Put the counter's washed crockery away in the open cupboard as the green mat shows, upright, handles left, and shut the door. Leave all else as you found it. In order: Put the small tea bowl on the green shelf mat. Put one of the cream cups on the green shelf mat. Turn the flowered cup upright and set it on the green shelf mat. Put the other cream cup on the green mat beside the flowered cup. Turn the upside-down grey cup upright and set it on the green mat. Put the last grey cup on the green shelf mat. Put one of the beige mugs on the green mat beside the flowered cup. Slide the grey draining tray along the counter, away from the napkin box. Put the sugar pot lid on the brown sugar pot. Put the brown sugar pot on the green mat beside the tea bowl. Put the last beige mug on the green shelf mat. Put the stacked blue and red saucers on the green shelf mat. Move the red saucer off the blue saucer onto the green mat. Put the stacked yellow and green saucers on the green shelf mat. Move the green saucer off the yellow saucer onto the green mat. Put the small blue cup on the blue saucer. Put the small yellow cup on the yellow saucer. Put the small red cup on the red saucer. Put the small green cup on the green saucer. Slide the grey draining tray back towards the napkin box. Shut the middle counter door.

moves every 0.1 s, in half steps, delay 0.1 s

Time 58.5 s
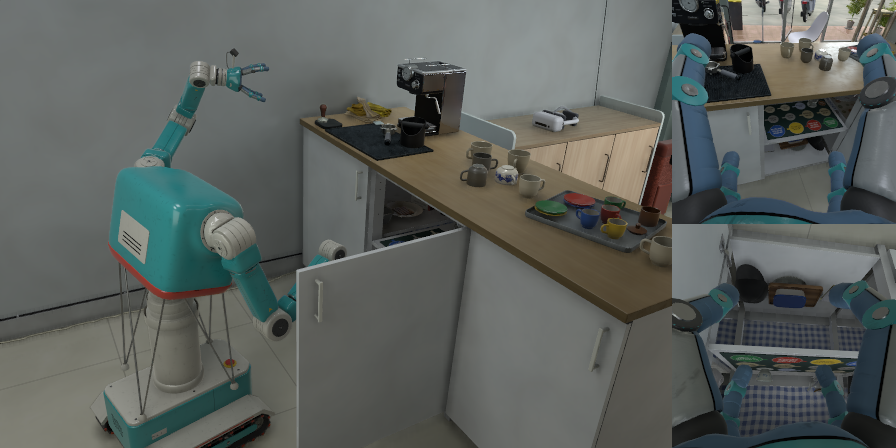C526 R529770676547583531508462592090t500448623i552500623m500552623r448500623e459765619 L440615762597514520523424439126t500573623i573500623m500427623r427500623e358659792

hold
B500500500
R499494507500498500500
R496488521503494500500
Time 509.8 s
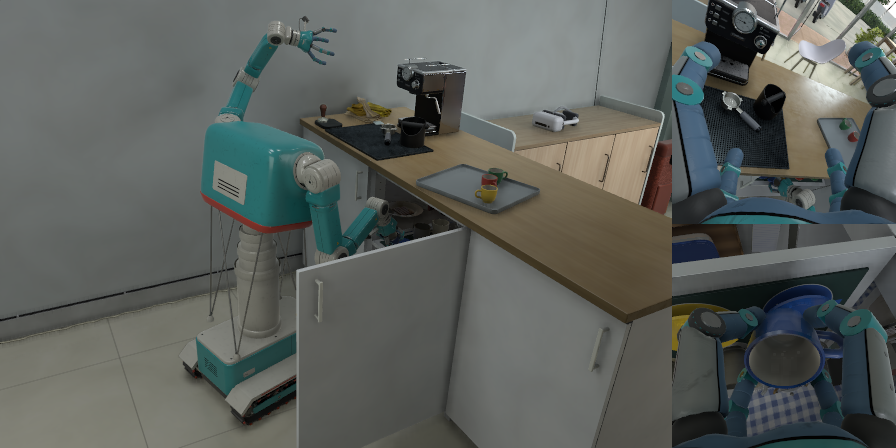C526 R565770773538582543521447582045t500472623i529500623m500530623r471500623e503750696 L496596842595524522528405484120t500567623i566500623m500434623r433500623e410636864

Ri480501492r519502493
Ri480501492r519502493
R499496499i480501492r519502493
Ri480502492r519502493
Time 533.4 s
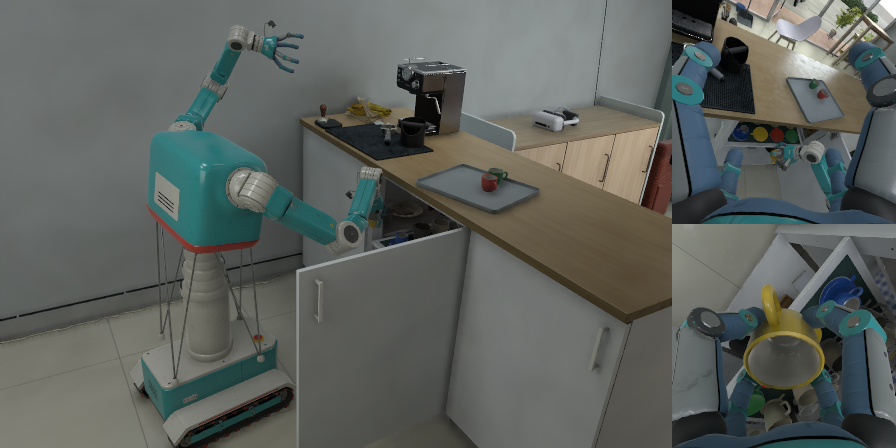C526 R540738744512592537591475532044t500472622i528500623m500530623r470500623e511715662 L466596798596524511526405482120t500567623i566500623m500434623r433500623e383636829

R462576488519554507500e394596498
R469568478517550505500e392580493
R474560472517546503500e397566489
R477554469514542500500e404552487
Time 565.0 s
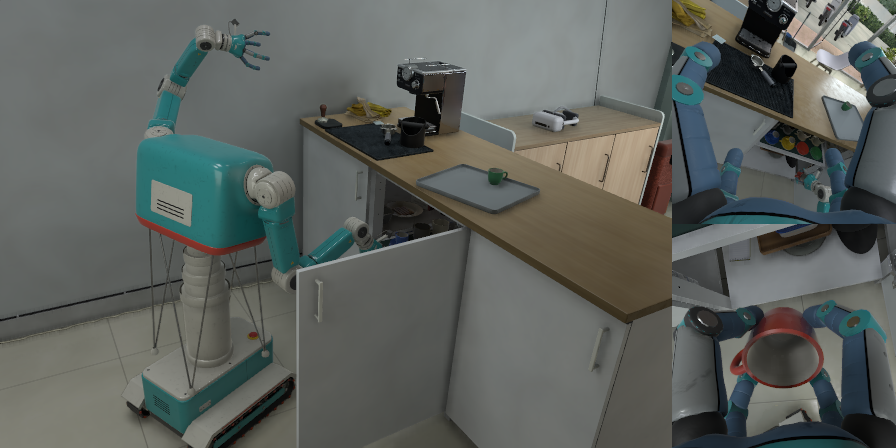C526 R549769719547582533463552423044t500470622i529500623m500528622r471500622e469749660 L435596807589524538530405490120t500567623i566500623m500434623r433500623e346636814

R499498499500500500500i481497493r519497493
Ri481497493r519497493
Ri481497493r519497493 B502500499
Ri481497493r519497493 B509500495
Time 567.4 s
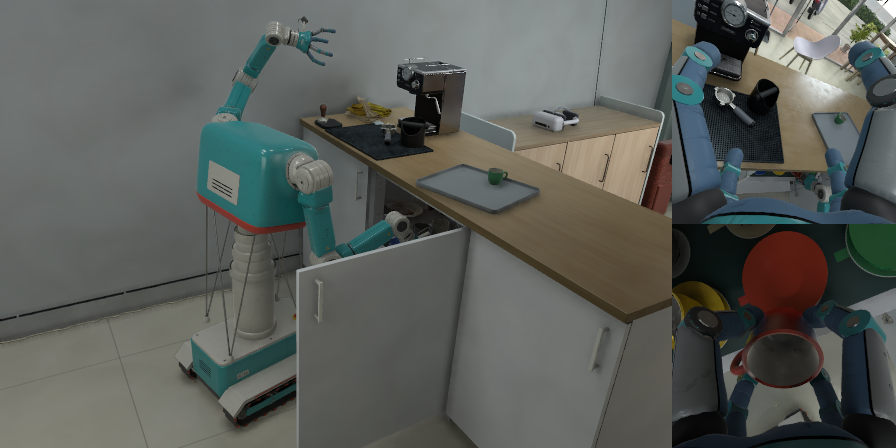C526 R589769728553582522448552432044t500470622i528500623m500528623r471500622e499749687 L495596837595524519527405484120t500567623i566500623m500434623r433500623e410636862

Ri481497493r519497493
R506500500500500503500i481497493r519497493 B500500500
R517504503497500509500i481497493r519497493e522494529
R531510505493502516500i481497493r519497493e540490545
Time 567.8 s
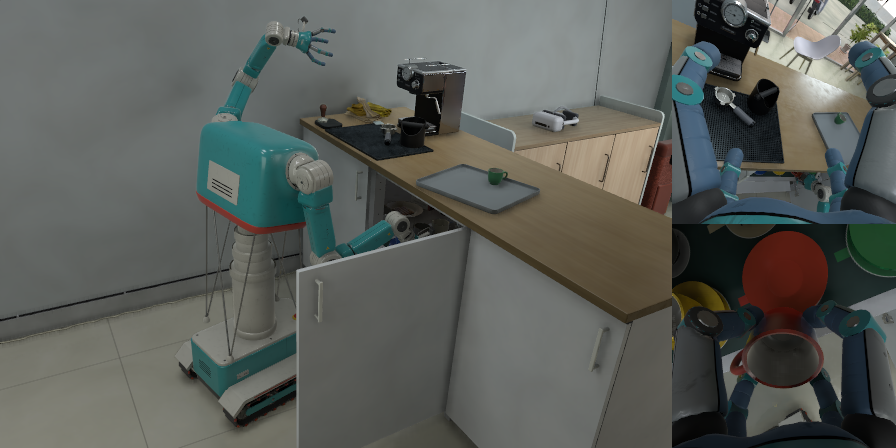C526 R589769728552582522448551432044t500470622i528500623m500528623r471500622e499749687 L495596837595524519527405484120t500567623i566500623m500434623r433500623e410636862

R540514511490502521500i481497493r519497493
R545516511489500526500t500514494i481497493r519497493
R544514512489500528500i481497493r519497493
R538512512489502531500i481497493r519497493
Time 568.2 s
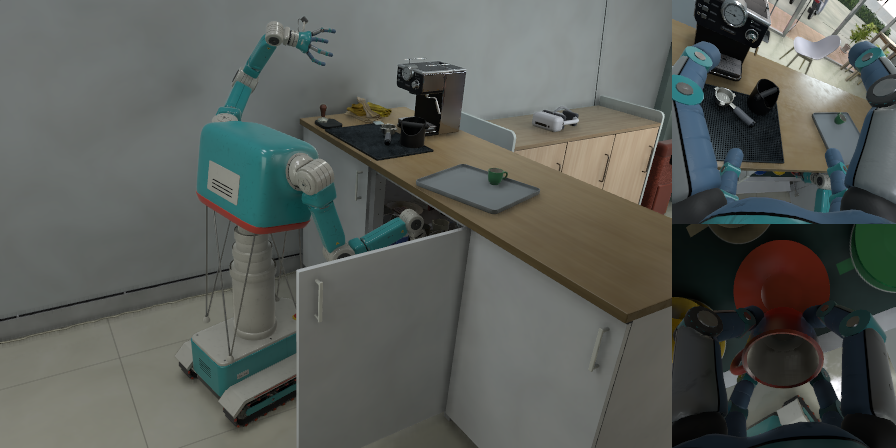C526 R597773730539591516440538429044t500470622i528500623m500528623r471500622e512746695 L495596837595524519527405484120t500567623i566500623m500434623r433500623e410636862

R531508511488502530500i481497493r519497493
R524506509488500530500i481497493m500482493r519497493
R519504507489500528500i481497493r519497493
R514502505491500524500i481497493r519497493
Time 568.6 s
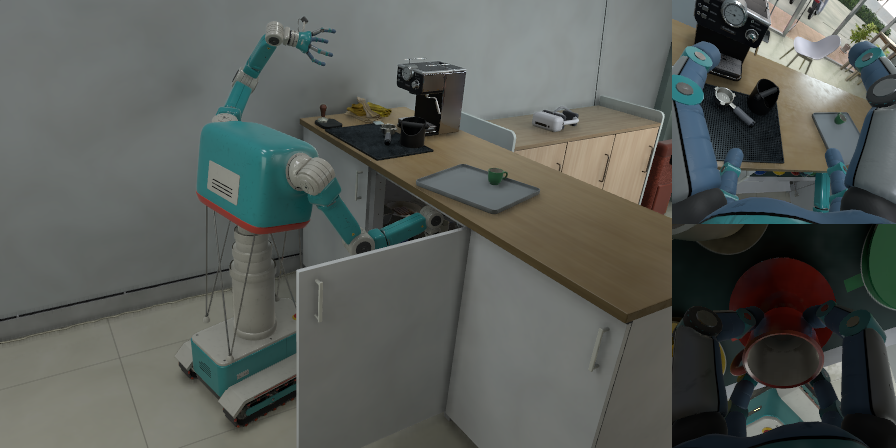C526 R603776732517598507434517427044t500471622i528500623m500528623r471500622e528737702 L495596837595524519527405484120t500567623i566500623m500434623r433500623e410636862

R510502501492500520500i481497493r519497493
R507502501495500514500i481497493r519497493
R501502501497500509500i481497493r519497493
R500500500499500504500i481497493r519497493
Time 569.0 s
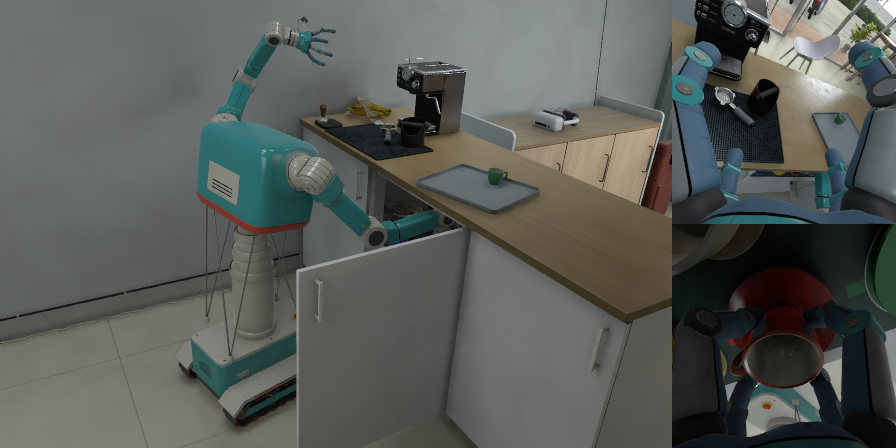C526 R606778733502600501432502427044t500471622i528500623m500528623r471500622e537729705 L495596837595524519527405484120t500567623i566500623m500434623r433500623e410636862

R500500500499500501500i481497493r519497493
R500498500i481497493r519497493
Ri481497493r519497493
Ri481497493r519497493
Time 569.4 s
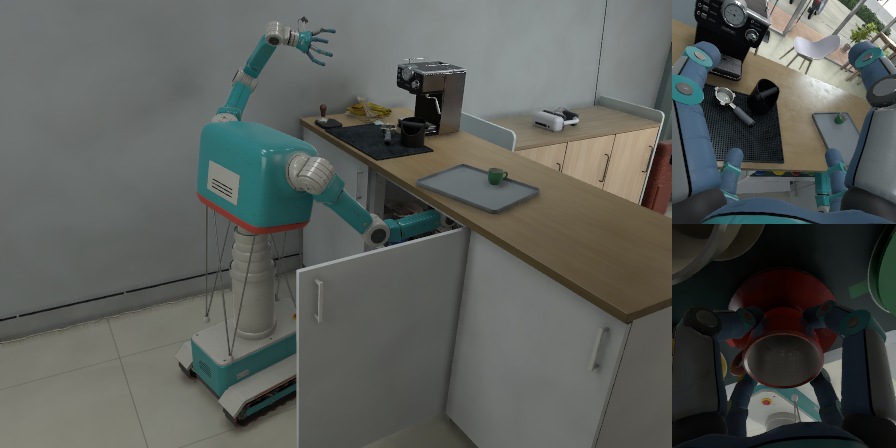C526 R606778733500600500432500427044t500471622i528500623m500528623r471500622e538728706 L495596837595524519527405484120t500567623i566500623m500434623r433500623e410636862

R499498499i481497493r519497493
R499502499i481497493r519497493
R499504499i481497493r519497493
R499496499i481497493r519497493
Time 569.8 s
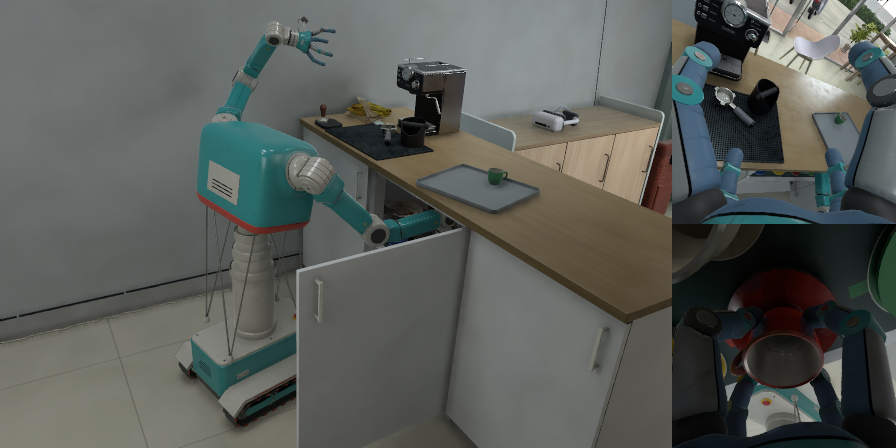C526 R606778733500600500432500427044t500471622i528500623m500528623r471500622e538728706 L495596837595524519527405484120t500567623i566500623m500434623r433500623e410636862

Ri481497493r519497493
Ri481497493r519497493
Ri481497493r519497493
Ri481497493r519497493
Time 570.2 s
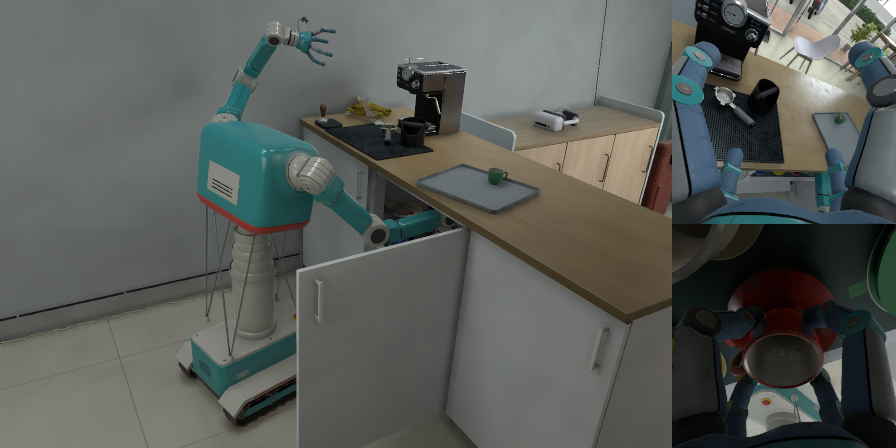C526 R606778733500600500432500427044t500470622i528500623m500528623r471500622e538728706 L495596837595524519527405484120t500567623i566500623m500434623r433500623e410636862

Ri481497493r519497493
Rt500510496i485497495m500486495r514497495
Rt500504499i495499499m500495499r505499499
Rt500499500i501500500m500501500r499500500
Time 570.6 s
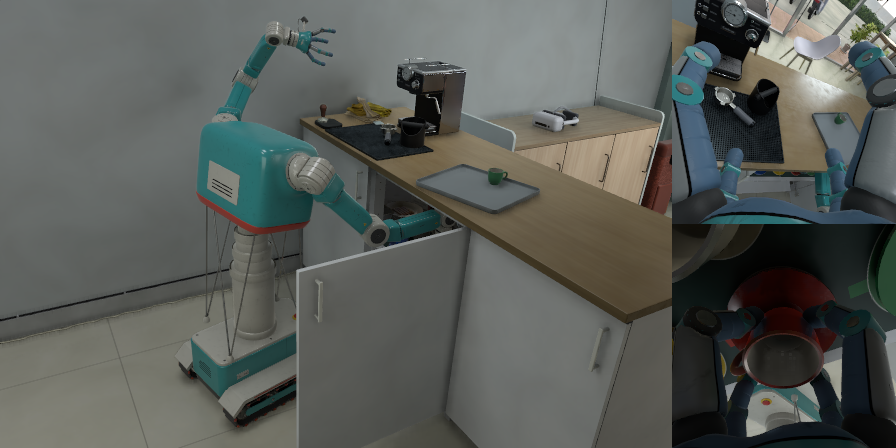C526 R606778733500600500432500427045t500470622i528500623m500528623r471500622e538728706 L495596837595524519527405484120t500567623i566500623m500434623r433500623e410636862

Rt500498500i502500500m500502500r498500500
Rt500497500i503500500m500503500r497500500
Rt500496500i504500500m500504500r496500500
Rt500491501i511500500m500510500r491500500
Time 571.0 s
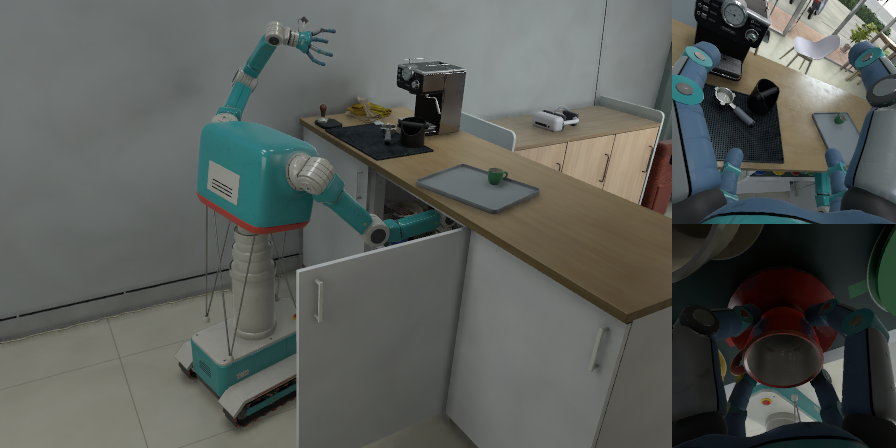C526 R606778733500600500432500427050t500468622i531500623m500531623r468500623e538728706 L495596837595524519527405484120t500567623i566500623m500434623r433500623e410636862

Rt500493501
Ri507500500
Rt500498500
Rm500502500
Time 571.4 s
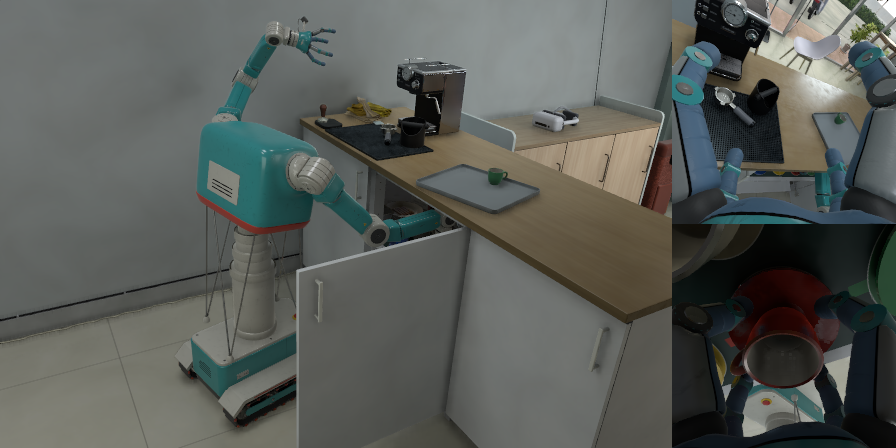C526 R606778733500600500432500427066t500460623i540500623m500539623r461500623e538728706 L495596837595524519527405484120t500567623i566500623m500434623r433500623e410636862

R500496500503500494500
R499494499505500486500
R496494499508500477500
R496492499511500472500
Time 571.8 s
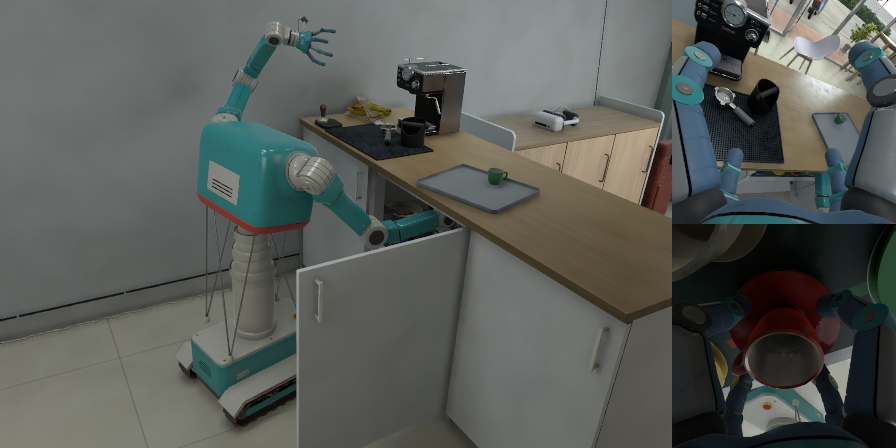C526 R606778733505600502432505427068t500459623i541500623m500541623r460500623e536730705 L495596837595524519527405484120t500567623i566500623m500434623r433500623e410636862

R494490497512500470500
R494486497514500469500
R491482497514500469500
R486478495511500469500
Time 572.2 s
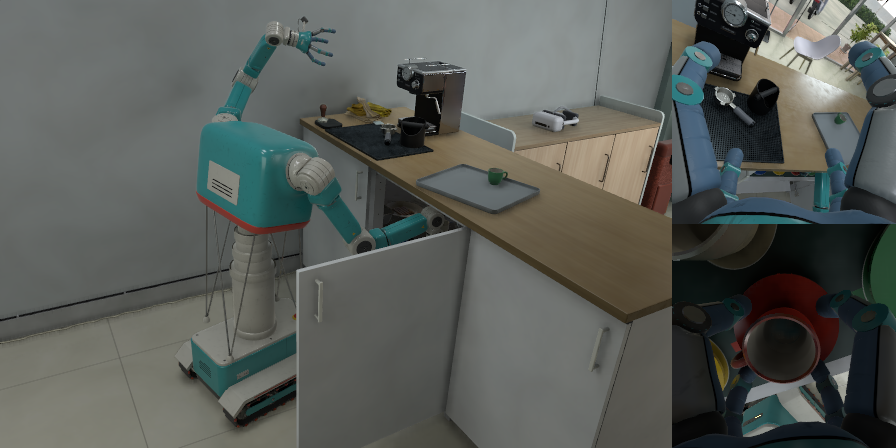C526 R606776733526596511435526428068t500459623i541500623m500541623r460500623e525739701 L495596837595524519527405484120t500567623i566500623m500434623r433500623e410636862

R473478491511500472500
R463478486511500474500
R452480481508500480500
R444482477507500484500e430522469
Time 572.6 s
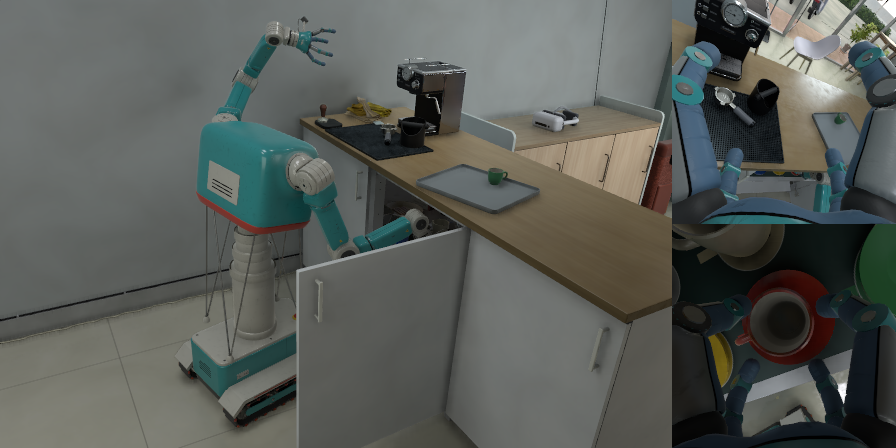C526 R601772731546587518443545431068t500459623i541500623m500541623r460500623e511745697 L495596837595524519527405484120t500567623i566500623m500434623r433500623e410636862

R449486478504500487500
R459490482503500491500
R474494492
hold
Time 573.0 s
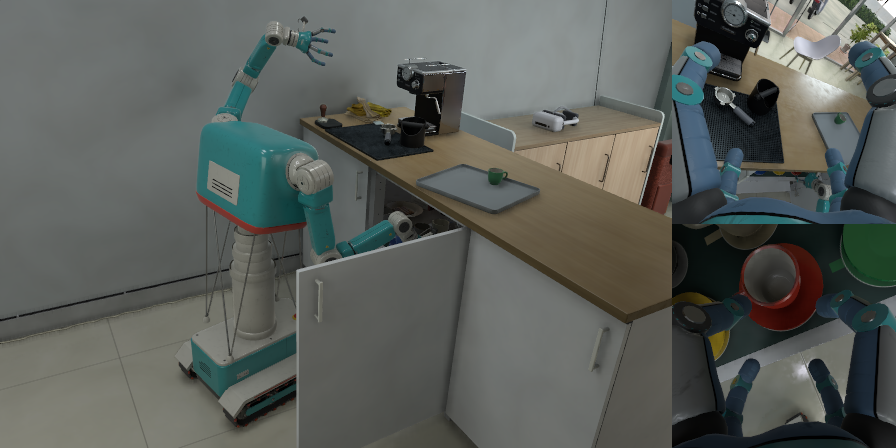C526 R591769727554581521448552433068t500459623i541500623m500541623r460500623e497749691 L495596837595524519527405484120t500567623i566500623m500434623r433500623e410636862

hold
hold
B499500499
B493500496
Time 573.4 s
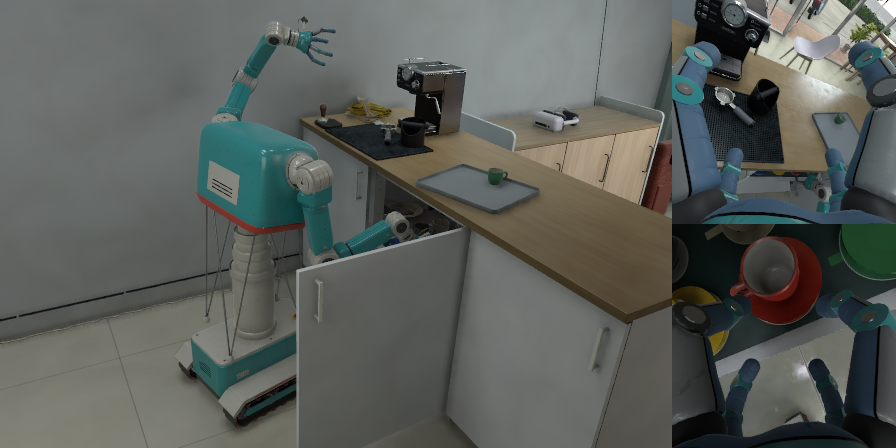C526 R589769726554581521448553433068t500459623i541500623m500541623r460500623e496749691 L495596837595524519527405484120t500567623i566500623m500434623r433500623e410636862

B480500488
B466501478
R497494494 B455501469
R499496496 L499496496 B447501464
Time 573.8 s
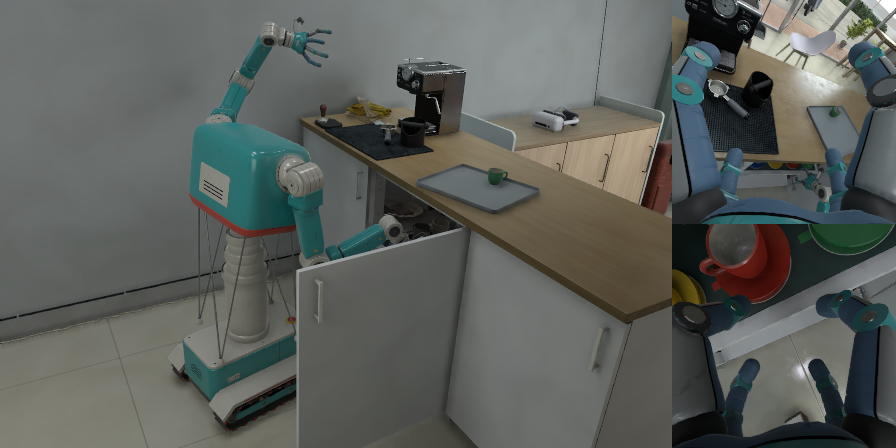C526 R581769714555581519446553435068t500459623i541500623m500541623r460500623e489749684 L490596828596524516527405483120t500567623i566500623m500434623r433500623e406636858

B442500459
B439500456
R499496499 B442499455
B448499455
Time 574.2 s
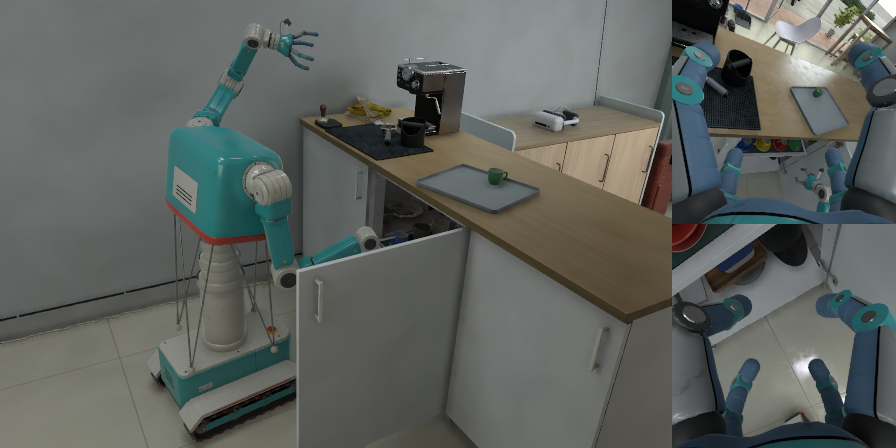C526 R557769684557581515440553440068t500459623i541500623m500541623r460500623e460749661 L476595806597524507525405480120t500567623i566500623m500434623r433500623e395636841

B458499457
B471498462
B485498471
hold
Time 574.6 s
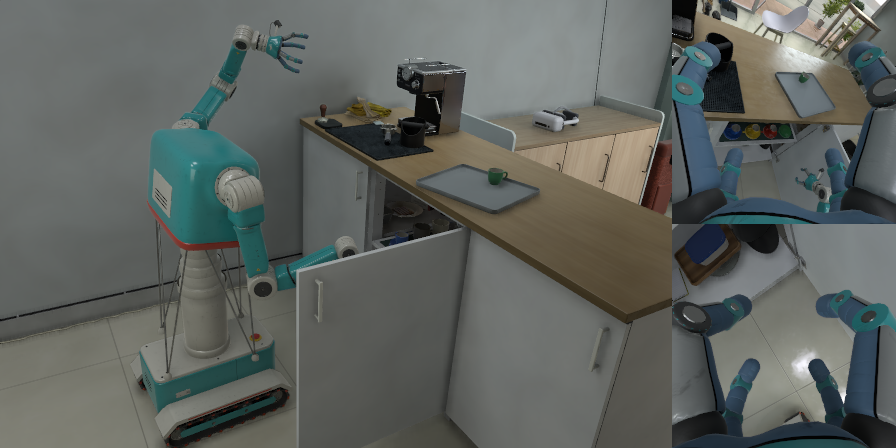C526 R544769667558581511436553444068t500459623i541500623m500541623r460500623e446749650 L472595793597524501524405479120t500567623i566500623m500434623r433500623e393636834

R501500501
R500496503 L496498501
hold
hold
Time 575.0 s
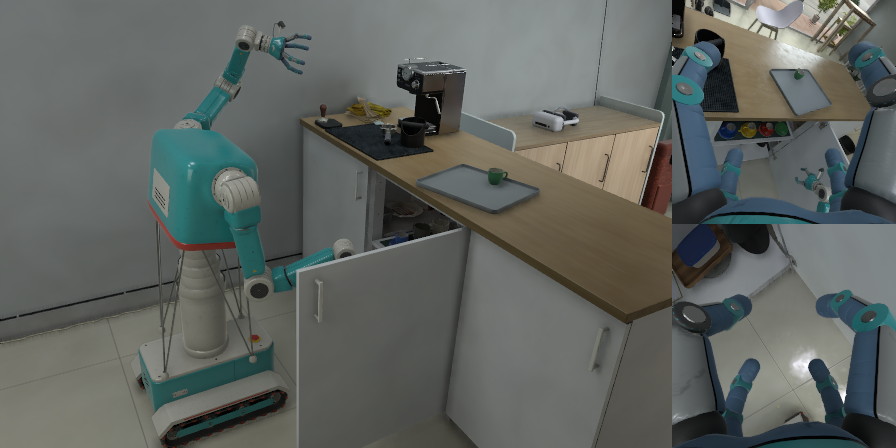C526 R543769664558581510435553445068t500459623i541500623m500541623r460500623e445749649 L473596792597524499523405478120t500567623i566500623m500434623r433500623e395636834

hold
hold
hold
B500500500
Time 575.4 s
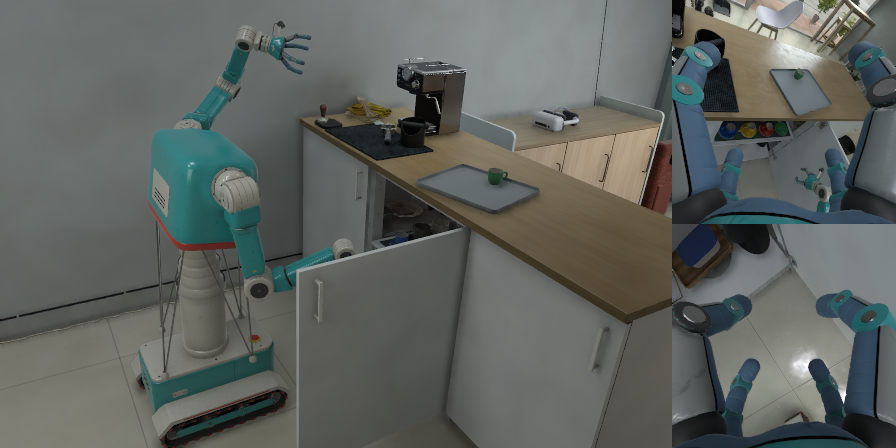C526 R543769664558581510435553445068t500459623i541500623m500541623r460500623e445749649 L474596792597524499523405478120t500567623i566500623m500434623r433500623e395636835

R503492508501496499500
R510484527501490499500
R518472551501482496500e530496501
R524458573503472494500e542492499
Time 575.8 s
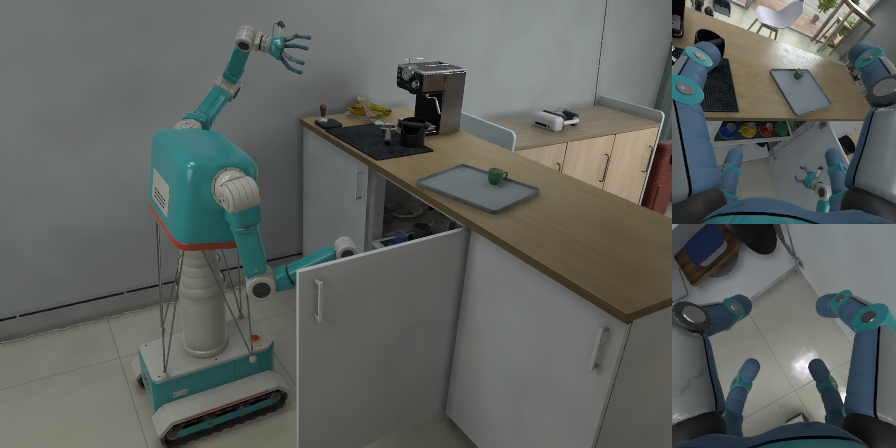C526 R545767669558581513438554442068t500459623i541500623m500541623r460500623e447749650 L474596792597524499523405478120t500567623i566500623m500434623r433500623e395636835

R527444593503462491500e555488503
R529430611501454490500e568482507
R522420624500446489500e579474507
R515410631497438486500e589464508
